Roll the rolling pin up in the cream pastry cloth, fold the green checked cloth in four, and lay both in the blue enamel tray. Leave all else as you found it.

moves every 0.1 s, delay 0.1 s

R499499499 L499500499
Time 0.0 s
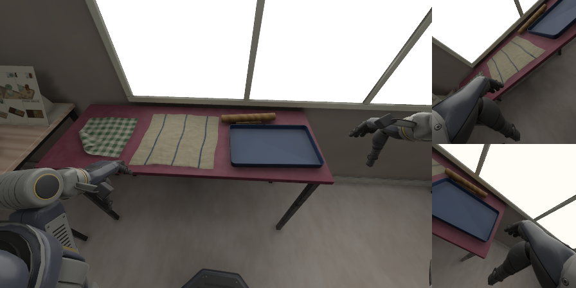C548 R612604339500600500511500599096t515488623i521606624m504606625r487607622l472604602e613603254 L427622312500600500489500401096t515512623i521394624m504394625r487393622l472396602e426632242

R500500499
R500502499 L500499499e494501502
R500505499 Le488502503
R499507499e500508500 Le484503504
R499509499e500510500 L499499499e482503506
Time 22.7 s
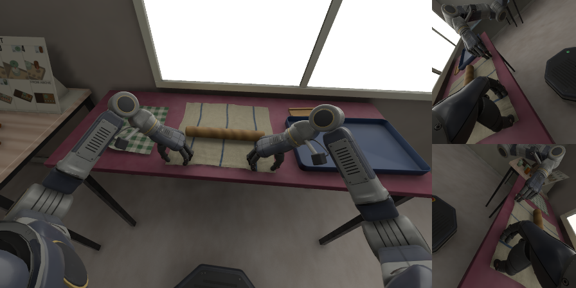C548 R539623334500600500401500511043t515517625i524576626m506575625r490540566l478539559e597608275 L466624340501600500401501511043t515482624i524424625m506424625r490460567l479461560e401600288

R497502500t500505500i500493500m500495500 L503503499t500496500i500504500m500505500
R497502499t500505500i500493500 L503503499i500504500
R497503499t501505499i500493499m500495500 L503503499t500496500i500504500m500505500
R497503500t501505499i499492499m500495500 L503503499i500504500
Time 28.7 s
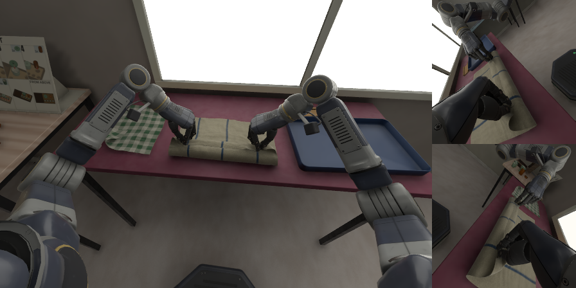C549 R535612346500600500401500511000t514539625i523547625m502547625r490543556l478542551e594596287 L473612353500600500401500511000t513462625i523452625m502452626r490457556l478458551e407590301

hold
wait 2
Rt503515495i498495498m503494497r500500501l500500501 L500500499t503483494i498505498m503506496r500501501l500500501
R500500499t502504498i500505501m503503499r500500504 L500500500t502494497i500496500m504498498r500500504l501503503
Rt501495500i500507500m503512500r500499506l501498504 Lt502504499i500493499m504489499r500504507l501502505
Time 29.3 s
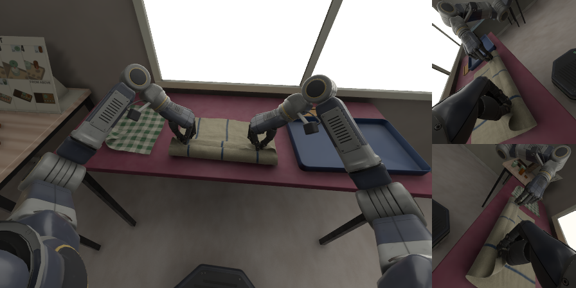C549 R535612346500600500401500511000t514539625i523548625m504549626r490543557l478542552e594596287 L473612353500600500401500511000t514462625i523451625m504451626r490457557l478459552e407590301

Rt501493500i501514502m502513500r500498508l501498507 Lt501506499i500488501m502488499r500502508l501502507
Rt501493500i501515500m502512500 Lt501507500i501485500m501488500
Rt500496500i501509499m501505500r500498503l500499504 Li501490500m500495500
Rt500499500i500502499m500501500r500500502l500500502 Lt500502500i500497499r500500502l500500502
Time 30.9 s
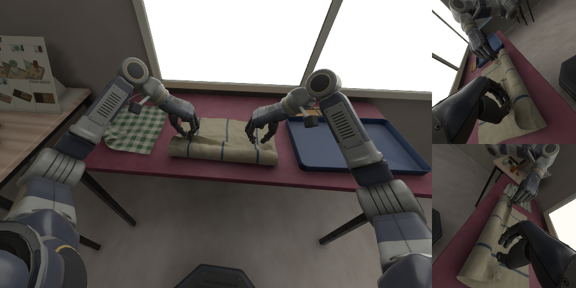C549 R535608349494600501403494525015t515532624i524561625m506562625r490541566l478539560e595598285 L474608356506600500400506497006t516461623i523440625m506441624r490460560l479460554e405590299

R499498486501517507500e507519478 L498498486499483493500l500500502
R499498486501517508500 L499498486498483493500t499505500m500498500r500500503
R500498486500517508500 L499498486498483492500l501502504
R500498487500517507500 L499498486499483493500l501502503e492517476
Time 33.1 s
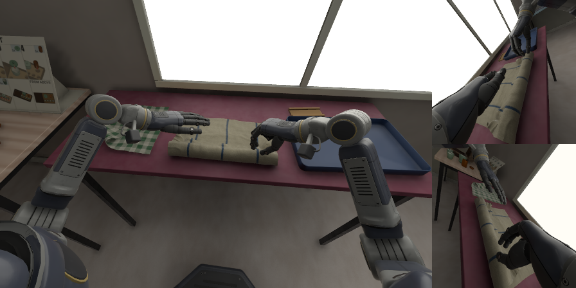C549 R534606339475596510431475568015t515532624i524561625m506562625r490541566l478539560e595614268 L474606345526596504417525449029t558397575i527358599m504349604r482357599l458381589e400606280

Rt522510498i502519502m500510503r500500502 Lt498499500i500501500
Rt543527487i503548495m501533506r499502525l500499510 Li500501500
Rt547544472i503566481m500563497r496537552l494515537 Lt501500499i500497496
Rt528554459i501560472m498575478r493590539l484555542
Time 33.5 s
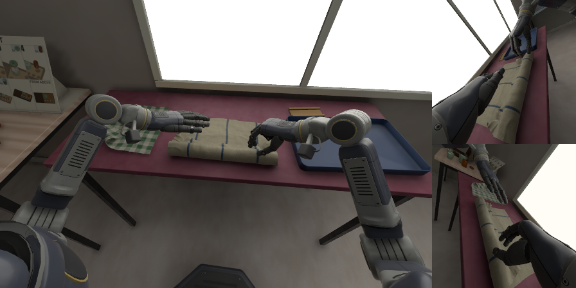C549 R534606339475596510431475568030t556555614i527605622m507594632r489543593l479539573e595614268 L474606345526596504417525449027t556396575i526362603m505347602r482355598l460377585e400606280

Rt502549459i499532480r494597510l481578519 Li501495494
Rt488531474i499512490l485568491 Lt499500500
Ri500507493m499510491r499522486l496535481
Rt493504499i500505495m500507493r499509491l500511490
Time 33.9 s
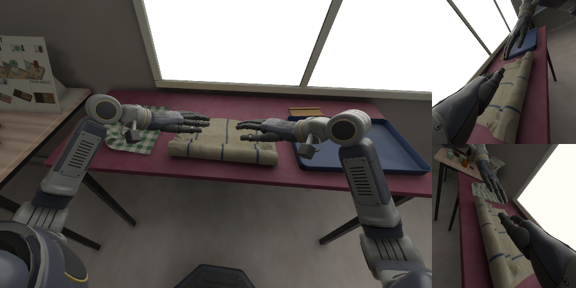C549 R534606339475596510431475568026t560602575i526638602m505647608r483638605l460616593e595614268 L474606345526596504417525449028t556396574i527360601m505347602r482355598l460377585e400606280

R499500498500501500500i500504496m500505495r500506493l500504495 L501500498
R498503496500503501500r500505495 L502503496500497499500
R495507493500506502500 L503507492499493497500
R491512489501511504500t501500500 L506511487499489496500
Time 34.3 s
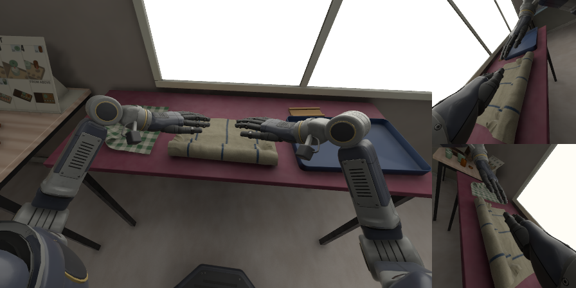C549 R532608337474596511435474571030t556604575i527643597m504653602r483645597l460623585e594617265 L474608344528596505421526445028t555396574i527359601m505347602r482355598l460377585e400609277

R488515486501514506500 L508514484499486494500
R487516484501516507500 L508516482499484493500
R486517484500516507500 L509517481499484493500e523530460
R486517484500516507500t498501500 L509518481499484493500i500501500
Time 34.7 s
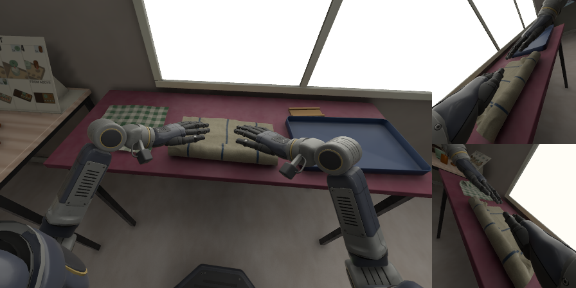C549 R527614332468593518453468582030t557603575i527643597m504653602r483645597l460623585e581629250 L478614338535593510436532430028t555396574i527359601m505347602r482355598l460377585e408622261

R487517485501516507500 L508518482499484494500i500497496
R489516487501513506500 L507516485499487495500e545524459
R492515490500510504500t500500499 L506514489499490496500e534513467
R495515493500506502500t501500500 L504513493500494498500e510502476
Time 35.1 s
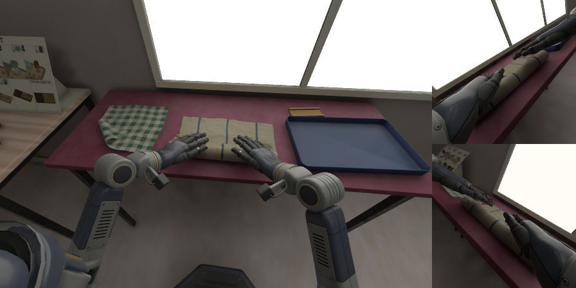C548 R522621327464589526476464590029t556604575i527643597m504653602r483645597l460623585e557636232 L482622332541590517456536417028t555396574i526360601m505347602r482355598l460377585e427632243

R497515497500503501500t500500499 L503514496500497499500e488494486
R499513503t499500500 L501514502i500501500e481493497
R501510509t499500500 L501511509i500497496e486495507
R503508519 L503508519l499501501e498500518
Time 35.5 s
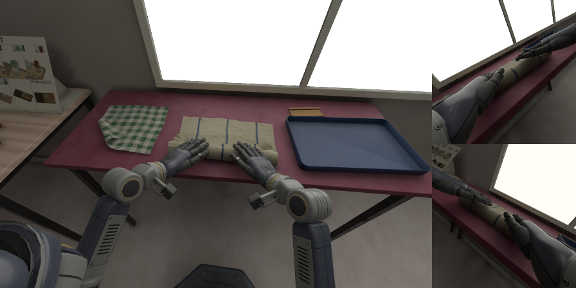C548 R521627328464589528480463591029t555604574i527643597m504653602r483645597l460624583e550635227 L483627332541589520461537416027t555396574i526361602m505347602r482355598l461375582e421630241

R504507528l500498503 L504507528l499503504e502502527
R504506533l500497504 L504508533l499504504
R504506535 L504507535i500501500l498504504
R503506536l500496505e540487538 L505507536i501497496l498505505
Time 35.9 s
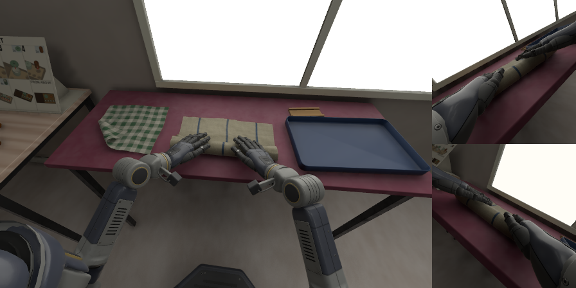C548 R522629340464589528480463591029t555604574i527643597m504653602r483645597l460624583e570634242 L484629345541589520460537416028t555396574i526359600m505347602r482355598l461376583e419629254

R503506537 L505507537
R503506537 L504506537l499503504
R503507537 L505506536l500503503
R503507536 L505505536l500501501
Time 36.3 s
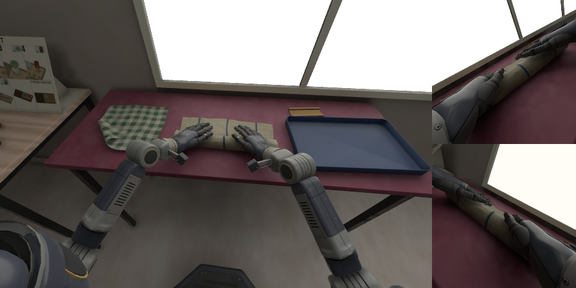C548 R525631359465589528479463591030t555604574i527643597m504653602r483645597l460621588e582627258 L486631363540590519460536416028t555396574i527359600m505347602r482355597l459380588e414623271

R503507536l500501498 L505504537i500501500l500499499e498483533
R504506536l500502498 L505505537i500497497l501497497
R503506536l500502498 L505503537i500501500
R503506535l500501499 L505503536i500496495
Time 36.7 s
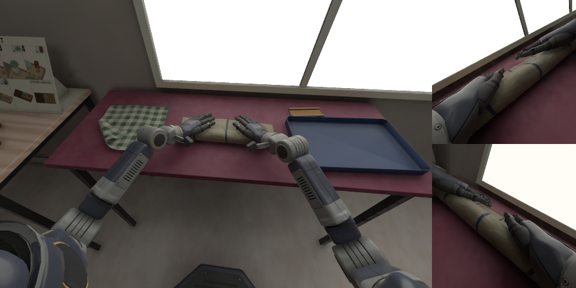C548 R526631373465590527479464591030t555604574i527643597m504653602r483645597l460622586e585619271 L488632377541589519460536416028t556396574i526360601m505347602r482355597l460378586e414615285

R502506533 L505504534
R501504527e499486519 L504505526
R501503518t501500500 L503504517
R500499509 L502500509t499499501
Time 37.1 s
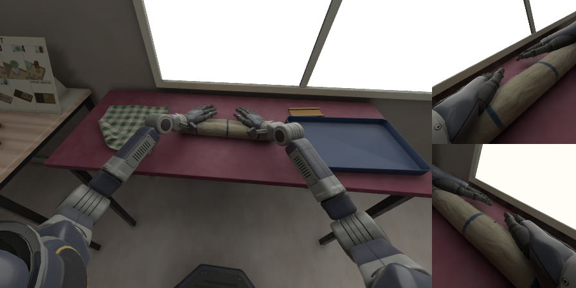C548 R528632387464590526480465591030t555604574i527643597m504653602r483645597l460623585e584613280 L489632391540590518460535415028t556396574i526360601m505347602r482355597l460378585e417609294

R499494503 L501495503
R499488500 L501489499
R499485499 L501486498
R500487498 L501488498t501500500
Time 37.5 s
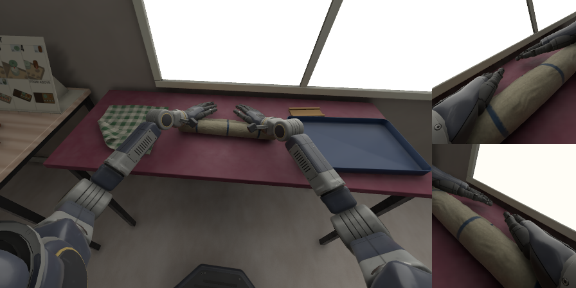C549 R528629387464589527480464591030t556604574i527643597m504653602r483645597l460623585e585611281 L489629391541589519461536415028t555396575i526360601m505347602r482355597l460378585e417608295

R500492499 L500492499
hold
R500499499
Lt499499500
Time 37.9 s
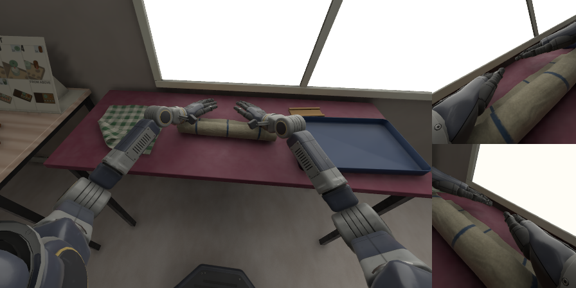C549 R527627387464589527480464591030t556604574i527643597m504653602r483645597l460623585e585611281 L489627391541589519461536415028t557397574i526360601m505347602r482355597l460378585e417608295

R500499499 Lt498499500
Lt499500500
R500499498 L501499498t501500500
R500498492 L500498492e496499498
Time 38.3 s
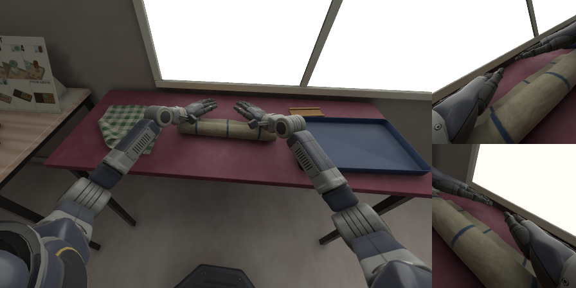C549 R527627386463589527480464591030t556604574i527643597m504653602r483645597l460623585e585611281 L489627391541589519461536415028t556396574i526360601m505347602r482355597l460378585e417608295

R499497484 L498497484t500499500
R496496471 L496496471
R494495459 L496495459t499500500
R494493452e502519471 L495493452
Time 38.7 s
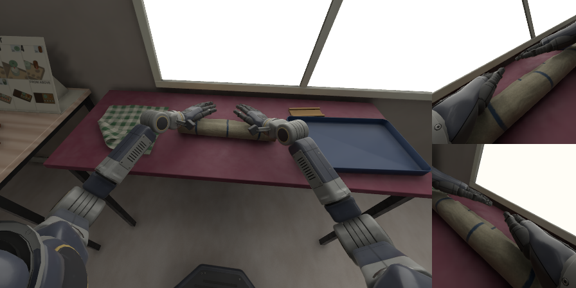C549 R526625375463589528480464591030t556604574i527643597m504653602r483645597l460623585e586617272 L488625379541589519461537415029t557397574i526360601m505347602r482355597l460378585e413613286

R494493450e500518469 L494493451t499500500e491517467
R495496455 L495496456t498499500
R496500464 L497500464t499499500
R497506477 L498506477t498499500
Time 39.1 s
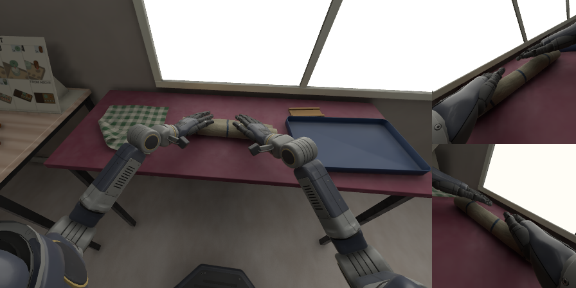C548 R524624355463589528481463591030t556604574i527643597m504653602r483645597l460623585e584625259 L486624360542589520461537416028t556396574i526360601m505347602r482355597l460378585e412620272

R499510489 L499510489
R500511500 L501511500
R501510509 L501510509
R502509519 L503509519
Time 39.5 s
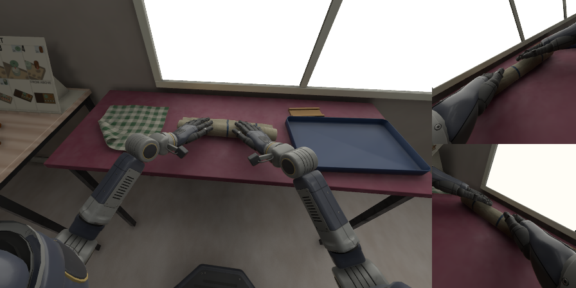C548 R524627357464589529480463591030t556604574i527643597m504653602r483645597l461626581e582627257 L486627362541589520461537416028t555396574i526360601m505347602r482355597l461374581e413622270

R503508528l499497504 L504508528l499504505
R504507534l499496505 L505508533e498484530
R504507536l499495506 L505508535l499505506
R503508536l499495506e505482529 L505508536i500500499l499505506
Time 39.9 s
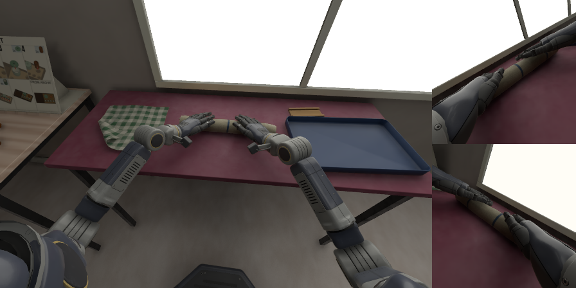C548 R526629370464589528480463591030t556604574i527643597m504653602r483645597l460624584e585621268 L487629375541589520460537416028t555396574i526359601m505347602r482355597l461375583e412616282

R503508536l499495505e503481528 L505507536i501497496l498505506
R503507536e499481527 L504507536
R503507536e496482527 L504507536
R503507536e493481527 L505507536i500497496
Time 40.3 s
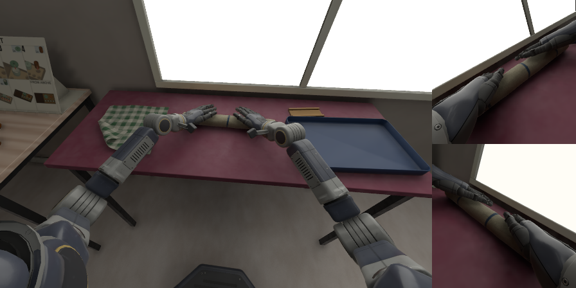C548 R528630386465589528479463591030t556604574i527643597m504653602r483645597l460619588e585612280 L489631391540589519460536416028t555396574i527359601m505347602r482355597l459380588e416608294

R503509536l500501499e490480526 L505505537l501500500
R503509536l500503497 L505507537i500501500l501498497
R503508534 L505506535i500497496l501497497
R501508528l501502498 L504505529l500497497
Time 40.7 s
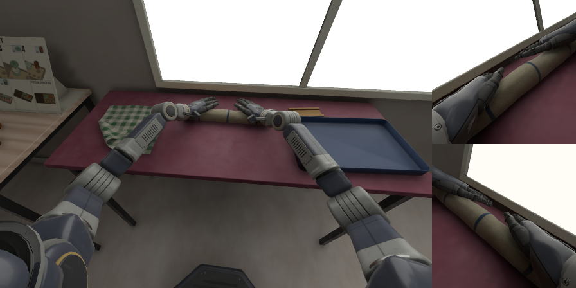C548 R530631402465590527479464591030t556604574i527643597m504653602r483645597l459622586e580602292 L491632407541589519460536415027t556396574i526361603m505347602r482355597l460379587e426601306

R500506521 L503504521
R500501511 L502500512t500500501
R499495503t499500500 L500495504l500500499
R499489500501501501500 L500488499
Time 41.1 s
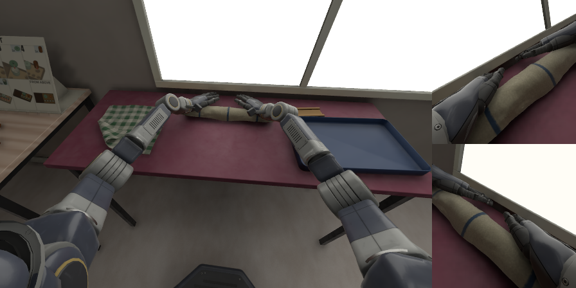C549 R530631407464590526479465591029t556604574i527643597m504653602r483645597l460622585e576598295 L492631412541589518460535415028t556396574i526359601m505347602r482355597l460377585e431597309

R500482498 L499482497500499500500i500501500l501500500
R502474492498503499500 L497474493498497503500i501497496
R504468487495505496500 L494468489497495505500l500500501e482481504
R506463483494507494500 L491464485495493507500
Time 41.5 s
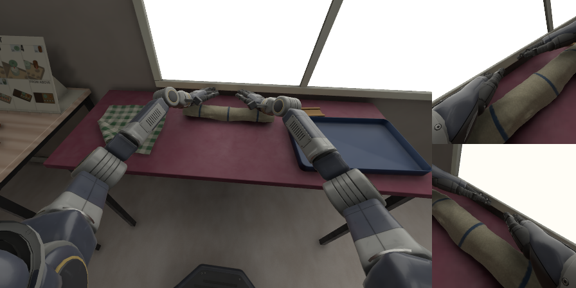C549 R531621405468591525483468593029t555604574i527643597m504653602r483645597l460622585e580595295 L490621410537591518463532413028t556396575i526360601m505347602r482355597l460377585e425592309

R507462480492508493500e515478504 L489462483494492509500
R507470483493507494500 L490469486495493507500i500501500
R505480489496505496500 L493480490496495505500i500497496
R501490495 L498491495
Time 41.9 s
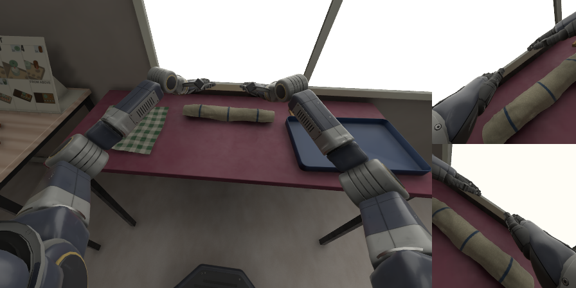C549 R534608398479596520491478597029t555604574i527643597m504653602r483645597l460622585e586588297 L485608404524596514470521407028t556396575i526361602m505347602r482355597l460377585e419583311

R500497498499501500500 L500497498
R500500499499500500500
R500499499
Li500501500
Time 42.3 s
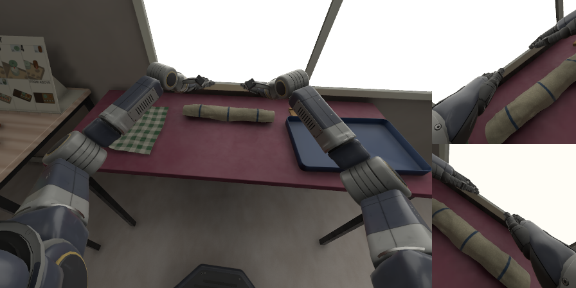C549 R534608398479596518491479597029t555604574i527643597m504653602r483645597l460622585e585587297 L485608404524596513469521407028t556396575i526359600m505347602r482355597l460377585e419583311

Li500498497
Lt508506502i500501500m500502502r500501501
Lt521527517i499510509m501511511r501521516l501506506
Lt518557535i499519515m501527519r504566521l505538519
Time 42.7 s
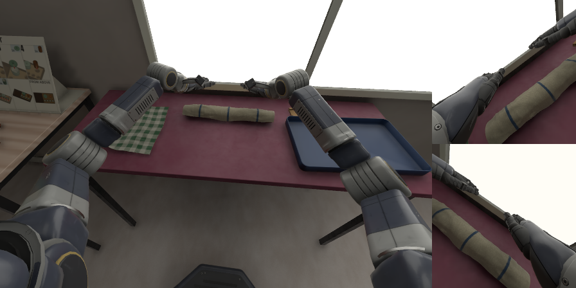C549 R534608398479596518491479597029t555604574i527643597m504653602r483645597l460622585e585587297 L485608404524596513469521407031t564403578i526364605m505350605r482360602l460378587e419583311

Lt489582546i498528518m502533519r507597490l515574503
Lt443592534m501533512r507580455l517575472
Li499513506m501522505r504540452l508547459
Lt463530502m500512502l505513471
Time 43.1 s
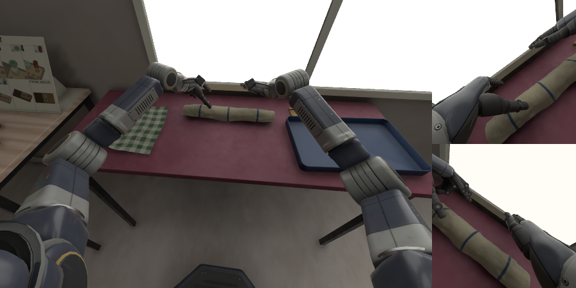C549 R534608398479596518491479597029t555604574i527643597m504653602r483645597l460622585e585587297 L485608404524596513469521407094t531500626i524392624m506389624r490459576l475462573e419583311

Lt490513497r500501493l504500488
L500499499t494505498r500500495l502499495
Rt509494504i500496505m500498502r500499501
Rt523470519i499486514m501489510r501479516l500494506
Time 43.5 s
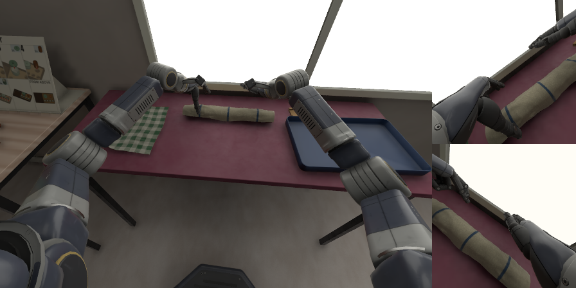C549 R534608398479596518491479597030t557603575i526643598m504653602r483645598l460622585e585587297 L485608404524596513469521407096t517511623i524396625m506393625r490460567l479461560e419583311

Rt516440537i498475521m501476518r503433521l505463519
Rt485415546i498469522m502462520r506403489l514427504
Rt446412533m501464513r507419455l517426472
Rt444438515i499486507r504460451l509453457
